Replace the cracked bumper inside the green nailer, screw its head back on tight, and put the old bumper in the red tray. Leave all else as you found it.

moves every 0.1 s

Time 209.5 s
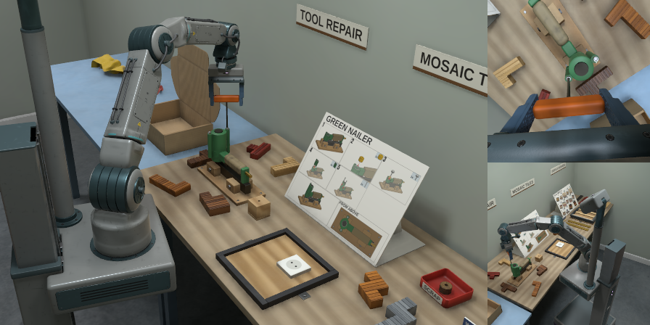C529 R489685688500600499400500500083e445612614

R499500500500534500500
R499500500500533500500
R499500500500525500500e491504506
R499501500500522501500e482509513
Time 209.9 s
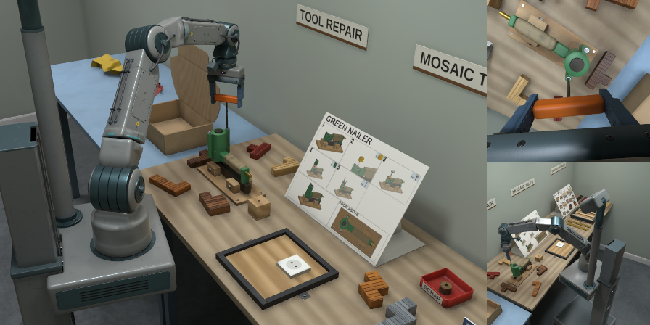C529 R489685688500600500408500540083e442613615

R499501500499521500500e471516521
R498500501499515500500e475515518
hold
R498500500500504500500
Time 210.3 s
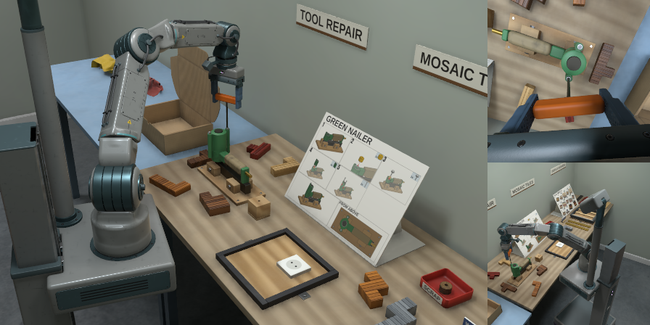C529 R489685688500600499417500556083e434618621

hold
hold
R499496500500497501500
R499493500500489501500
